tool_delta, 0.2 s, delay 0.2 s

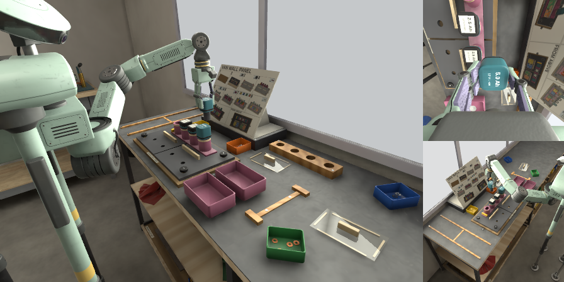R -46 302 1061, 1 100 0, 83 0 56, 51. Base. Camera 514, -3 42 91, 100 7 0

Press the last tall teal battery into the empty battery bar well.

R608461487501501501491 B500500500
